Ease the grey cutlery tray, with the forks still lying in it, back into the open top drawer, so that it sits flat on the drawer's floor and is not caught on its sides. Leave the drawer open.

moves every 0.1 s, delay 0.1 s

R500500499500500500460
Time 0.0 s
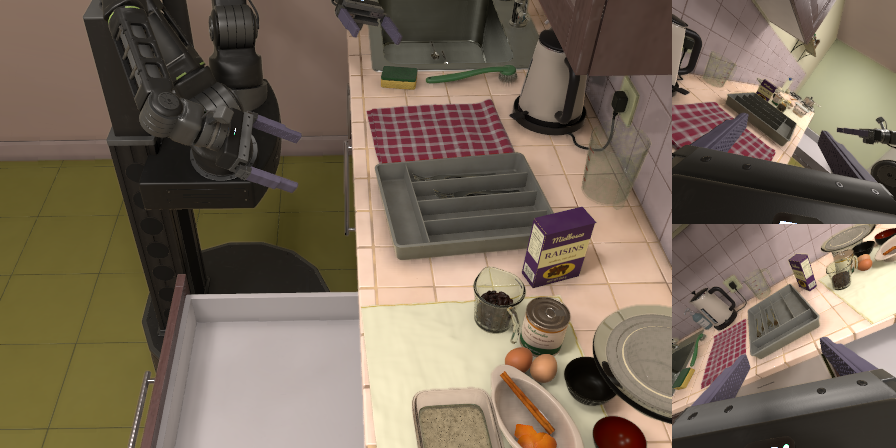C542 R476713524586550510497526403110e389652591 L520710644533507406412465467110e426667730

R503500499500499501460
R509500498500498502460
R518501496500497504500
R529501494499495506460
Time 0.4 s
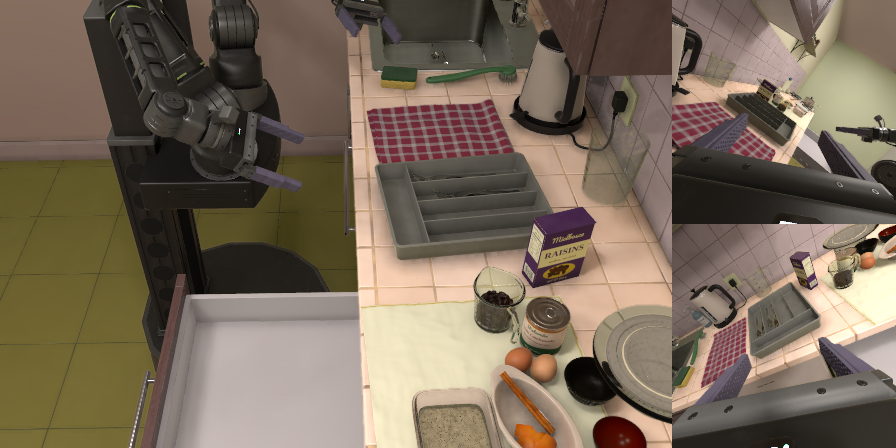C542 R480713523584553513499526403097e390649586 L520710644533507406412465467110e426667730

R539503494498494507460
R545505496498494507460
R547507499497495507460
R547509501496496507466
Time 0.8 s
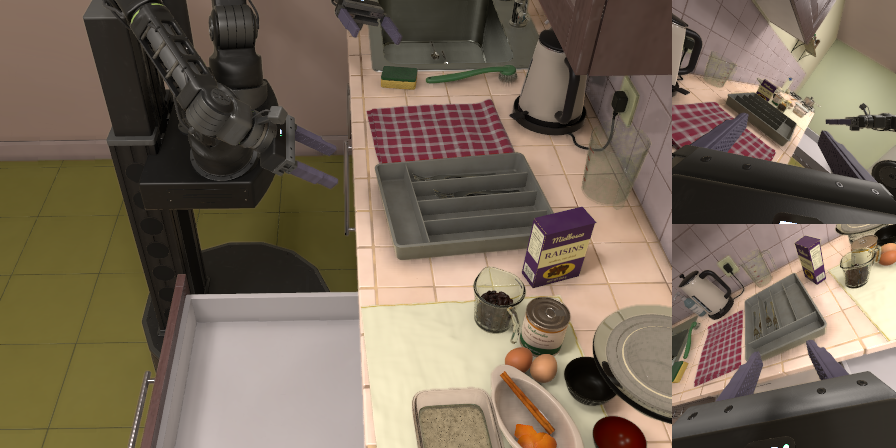C542 R499715522576563519505523403061e399643571 L520710644533507406412465467110e426667730

R546511504495497506500
R546513508495497504500
R545514510495498503500
R544516512494499503500
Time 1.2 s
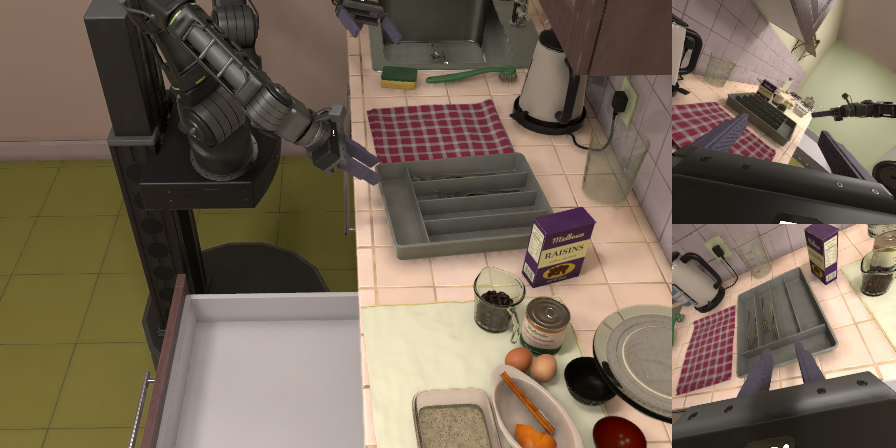C542 R520721525569570518508516402036e411640559 L520710644533507406412465467110e426667730

R543517513494499503500
R543518514494499502500
R542518513494499502500
R541518514494500502500
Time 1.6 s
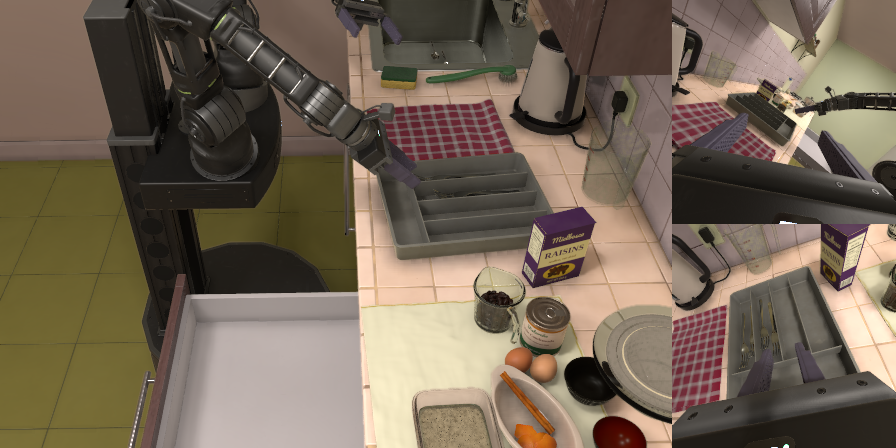C542 R539729532565575513510508401036e424639550 L521710644533507406412465467110e426667730

R539518513494500501500
R536516512495499501500
R527511509497499500500 L499499499
R517507506498500499500
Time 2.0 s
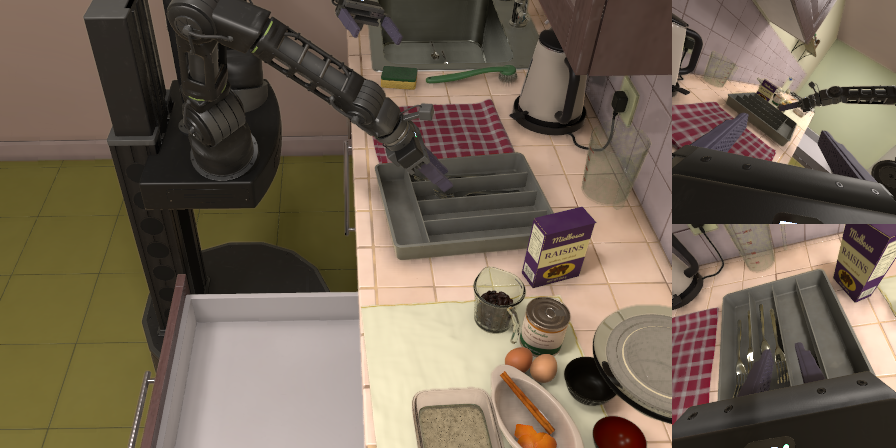C542 R554737537564577508511502401036e438643540 L521710644533507406412465467110e426667730

R509503504
R503500501499500500500
R499499499
hold
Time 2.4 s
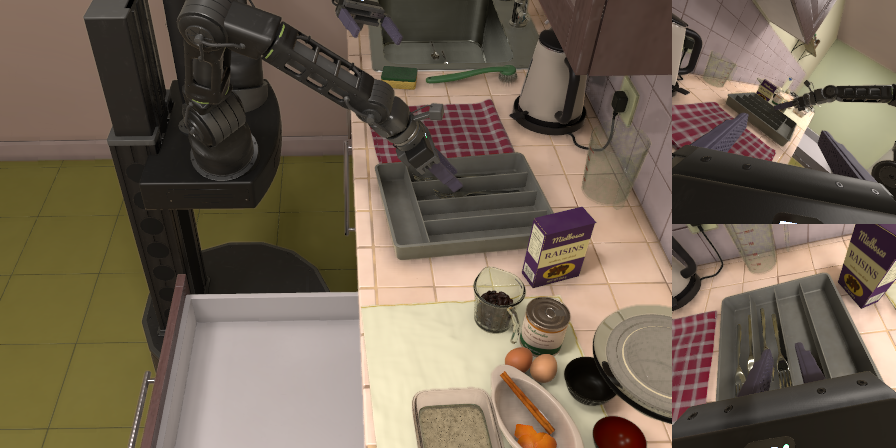C542 R557737538564577507512500401036e440644539 L521710644533507406412465467110e426667730

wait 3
R498499499
hold
hold
R499500500
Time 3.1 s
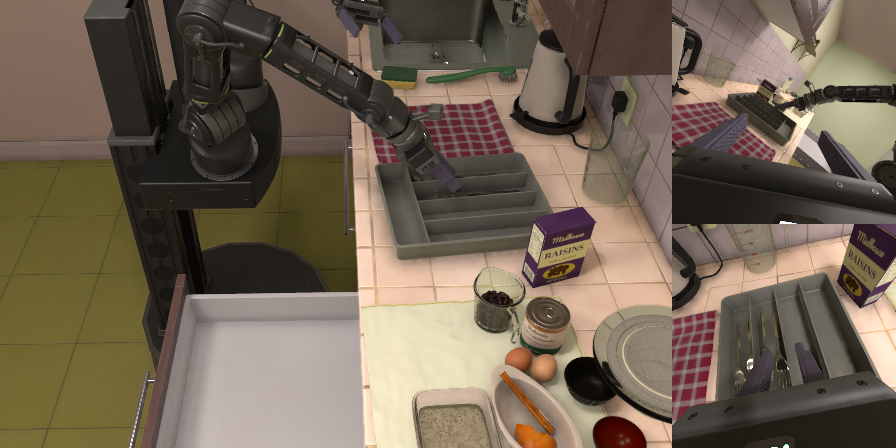C542 R557737538564577507511500401036e440644539 L521710644533507406412465467110e426667730

R502503500
R507508501
R513517501
R518524501500500499500
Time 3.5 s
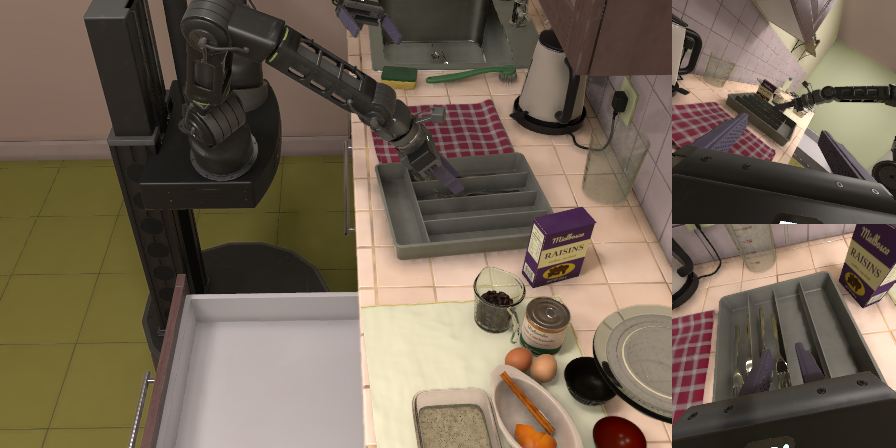C542 R560742538564577507511500401036e444646536 L521710644533507406412465467110e426667730

R516526502
R512523502e523508498
R507517501e517505502
R504510500e510503501
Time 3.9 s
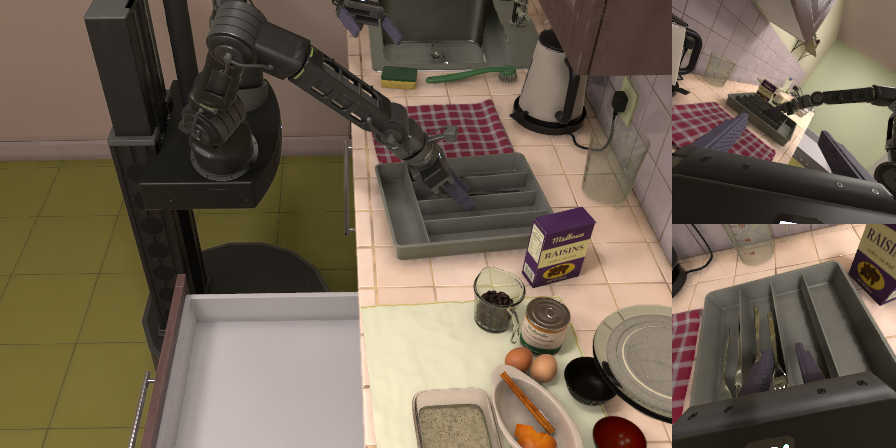C542 R566752539564576508512500401036e454650533 L521710644533507406412465467110e426667730

R501505499
hold
hold
R498499499500500500464
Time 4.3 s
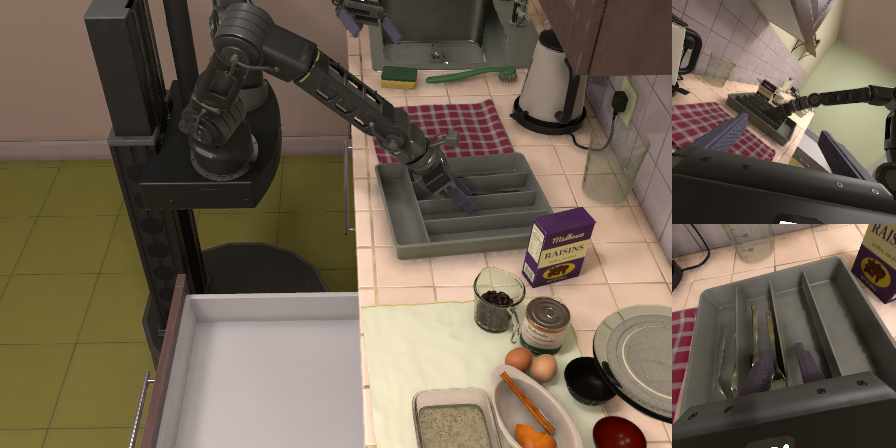C542 R567754539564576507511500401036e455651533 L521710644533507406412465467110e426667730

hold
R499499500
hold
hold
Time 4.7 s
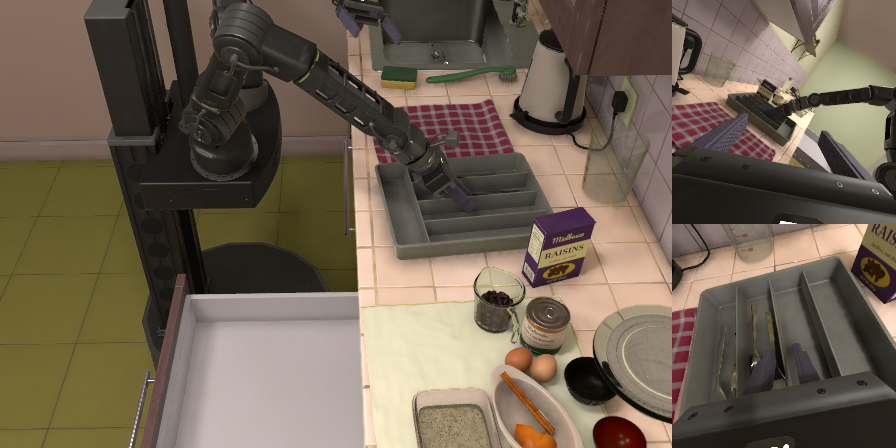C542 R567754539564576507511500401020e455651533 L521710644533507406412465467110e426667730

hold
hold
hold
hold
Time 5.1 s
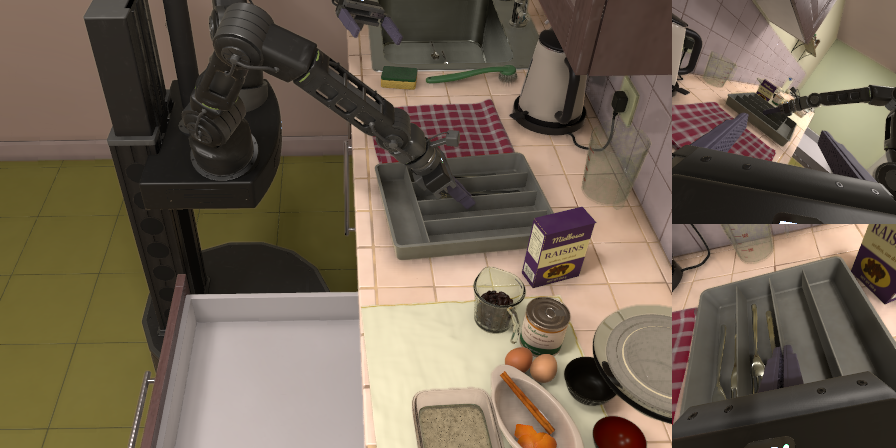C542 R567754539564576507512500401003e455651533 L521710644533507406412465467110e426667730

R499496500
R498493499
R498485499
R497479500e490492507
R495477501e488491509
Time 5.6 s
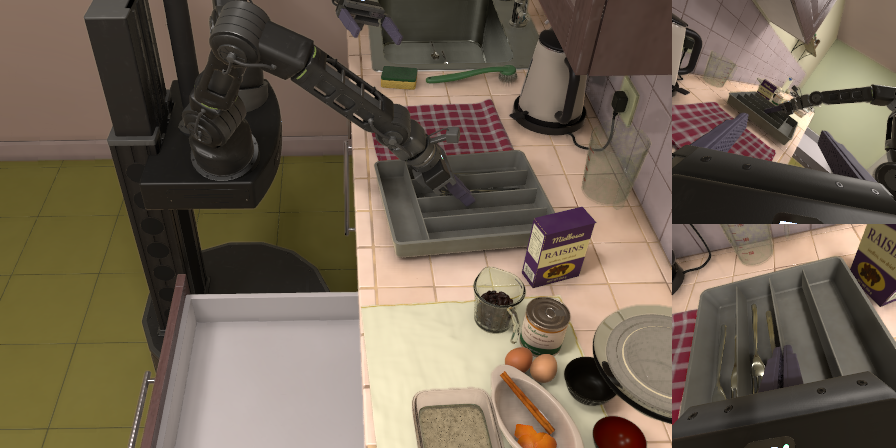C542 R566749538564577507511500401003e452649535 L521710644533507406412465467110e426667730

R493478501
R493484500
R495490499
hold
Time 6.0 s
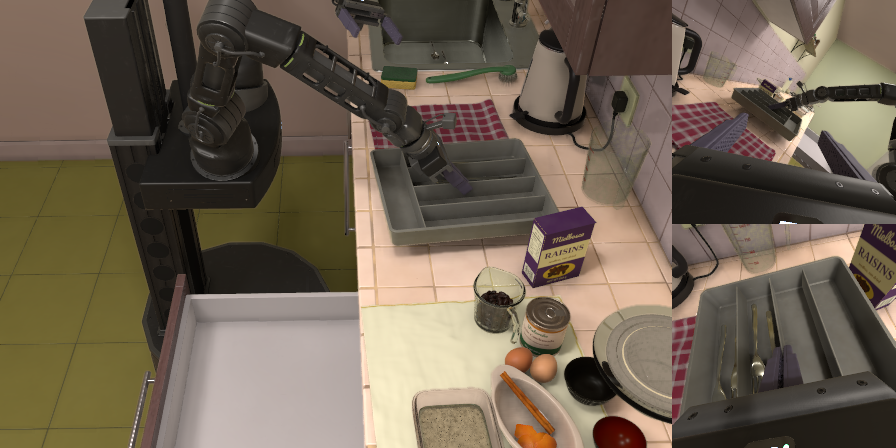C542 R564743538564576507511500401003e448646537 L521710644533507406412465467110e426667730

R499497500
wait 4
R499497501
hold
hold
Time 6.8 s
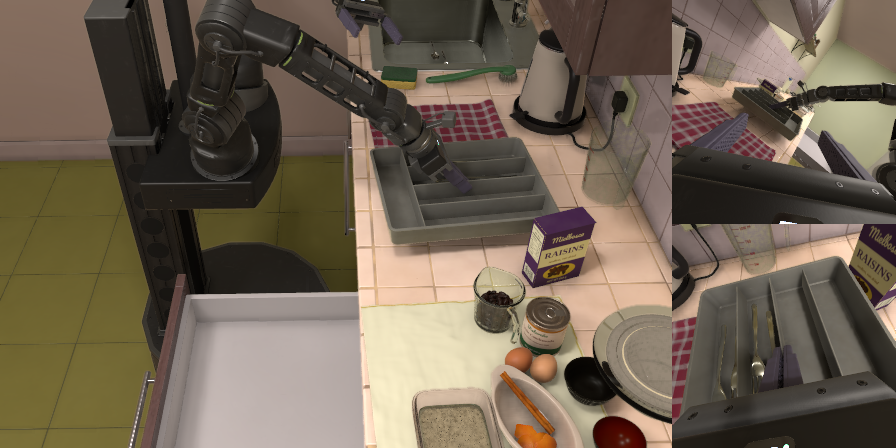C542 R564742539564576507512500401003e448646537 L521710644533507406412465467110e426667730

hold
R494498500
R488498499
R479497496
R470496492
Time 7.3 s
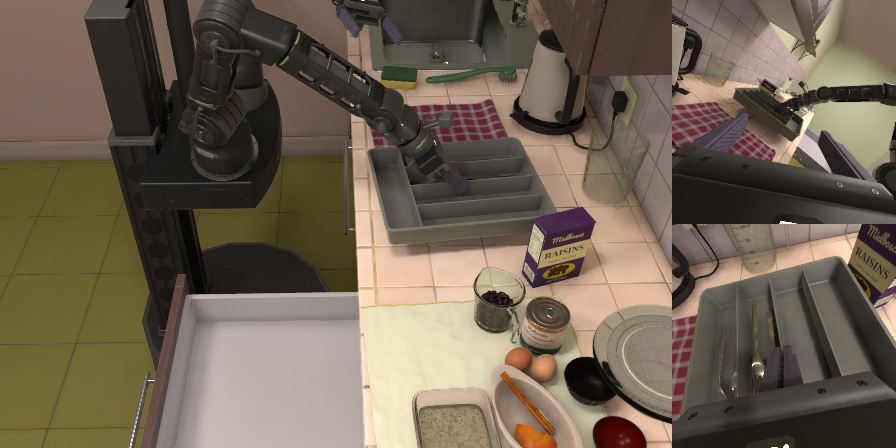C542 R560742538564576507512500401003e443645538 L521710644533507406412465467110e426667730

R460496489
R453496485
R450496481501501500500
R450497478501502500500
